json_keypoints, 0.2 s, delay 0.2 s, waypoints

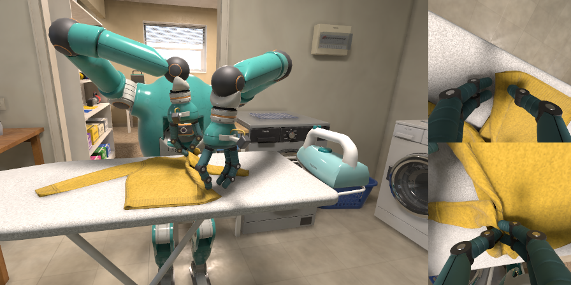R 422 -14 940, 0 13 -99, -30 -95 -12, 0, tips 0 -5 145, 12 5 147, -12 6 145. L 600 32 915, 3 -9 -99, 40 -91 10, 24, tips 0 21 146, 12 -20 146, -12 -20 146. Camera 1115 -94 1165, -94 22 -28, 22 98 2
{"right": {"points": [422.1, -29.1, 1059.1, 424.8, -4.1, 941.4, 418.9, -23.1, 938.9], "thumb": [0.0, -4.8, 144.6], "index": [11.5, 5.0, 146.5], "middle": [-11.5, 5.6, 145.5]}, "left": {"points": [596.1, 43.4, 1034.2, 608.8, 12.0, 917.0, 591.2, 52.1, 912.6], "thumb": [0.0, 21.2, 145.7], "index": [11.5, -19.8, 146.3], "middle": [-11.5, -19.8, 146.4]}}

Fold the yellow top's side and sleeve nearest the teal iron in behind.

{"right": {"points": [423.0, -26.8, 1057.7, 425.5, -3.3, 939.6, 419.5, -22.3, 937.4], "thumb": [0.0, 19.7, 128.7], "index": [11.5, -16.4, 134.9], "middle": [-11.5, -12.8, 135.7]}, "left": {"points": [597.8, 37.6, 1026.9, 610.6, 9.1, 908.9, 592.1, 49.3, 905.6], "thumb": [0.0, 21.5, 145.8], "index": [11.5, -20.2, 146.4], "middle": [-11.5, -21.1, 146.4]}}
